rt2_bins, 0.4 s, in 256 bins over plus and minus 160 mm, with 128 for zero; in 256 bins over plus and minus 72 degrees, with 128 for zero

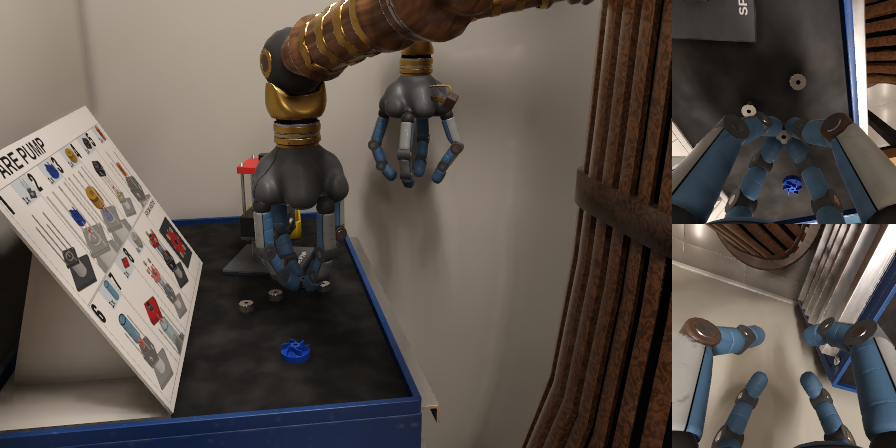R 203 -331 104, 0 0 -100, 89 -45 0, 66, tips 0 -43 179, 42 0 179, 0 42 179, -42 0 179. L 438 0 50, -1 0 -100, -87 -49 0, 13, tips 0 16 178, 16 0 179, 0 -17 179, -17 0 178. Base. Camera 490 804 382, -11 -94 -31, -99 13 -2

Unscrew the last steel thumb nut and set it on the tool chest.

0 128 128 128 128 128 128 169 128 128 128 128 128 128 128 128 128 128 128 128 127 129 105 128 128 128 255 128 133 131 135 127 133 127 122 131 122 128 131 128 128 128
